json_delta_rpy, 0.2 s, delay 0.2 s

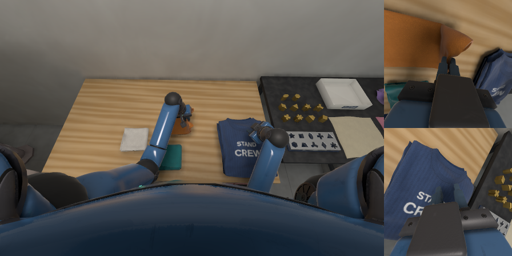R 436 -310 966, 58 0 -82, 58 -70 41, 30. L 539 29 902, 16 -24 -96, 1 -97 25, 9. Base. Head 0 63. Camera 94 0 1647, 46 0 -89, 0 -100 0

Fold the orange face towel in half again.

{"left": {"position": {"x": 0.2, "y": 7.3, "z": 2.7}, "rotation": {"roll": -1.4, "pitch": 0.0, "yaw": 0.0}, "grip": 0.06}}
